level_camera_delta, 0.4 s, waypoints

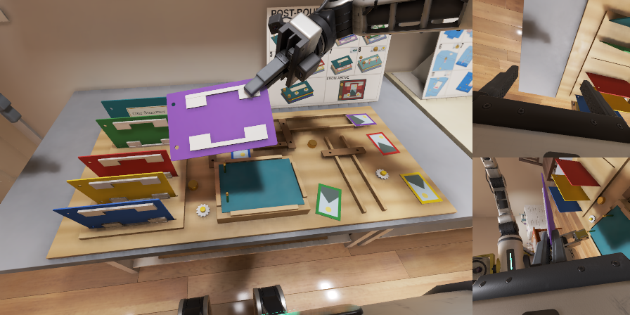R 28 202 308, -75 37 -55, 10 89 45, 5. L -483 249 292, 0 100 0, 99 0 11, 110. Base. Head -7 52. Camera 465, 0 79 62, 100 0 0

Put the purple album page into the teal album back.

R583630490449505489495 L500500500500500500500 B500500500
